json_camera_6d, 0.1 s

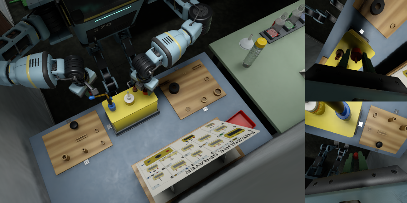R -278 -39 1001, 1 39 92, -52 79 -33, 15. L -32 -53 1042, 1 40 92, 81 54 -24, 36. Base. Camera 1141, 0 -40 -92
{"right": {"position": [-0.278, -0.039, 1.001], "rotation": [0.853, 0.477, -0.212, -0.521, 0.789, -0.326], "gripper": 0.015}, "left": {"position": [-0.032, -0.053, 1.042], "rotation": [0.593, -0.739, 0.320, 0.805, 0.541, -0.242], "gripper": 0.036}, "base": [0.000, 0.000, 0.000]}

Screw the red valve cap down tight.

{"right": {"position": [-0.278, -0.039, 1.001], "rotation": [0.853, 0.477, -0.212, -0.522, 0.789, -0.326], "gripper": 0.008}, "left": {"position": [-0.033, -0.053, 1.042], "rotation": [0.607, -0.730, 0.316, 0.795, 0.554, -0.248], "gripper": 0.053}, "base": [0.000, 0.000, 0.000]}
